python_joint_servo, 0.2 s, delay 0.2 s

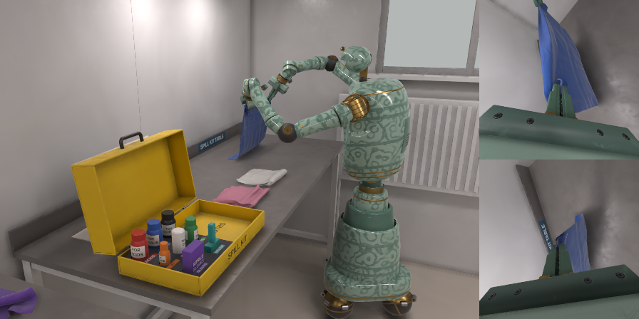R joints 133 24 -113 89 -112 79 -46, 625 -113 294, 56 0 -83, -83 1 -56, 3. L joints 72 29 -20 85 112 -110 -65, 628 180 290, 40 -69 -61, -52 37 -77, 2. Torso joints 289. Base. Camera -260 2138 667, 41 -86 -30, -90 -43 -1
right.servo_j([2.329, 0.413, -1.977, 1.556, -1.953, 1.372, -0.804])
right.gripper.move(0.003)
left.servo_j([1.253, 0.502, -0.351, 1.486, 1.958, -1.912, -1.130])
left.gripper.move(0.002)
torso.move(0.289)
base.move(0.000, 0.000, 0.000)

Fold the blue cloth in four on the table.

right.servo_j([2.315, 0.469, -1.996, 1.753, -2.013, 1.365, -0.651])
right.gripper.move(0.001)
left.servo_j([1.116, 0.566, -0.344, 1.682, 1.978, -1.937, -1.111])
left.gripper.move(0.000)
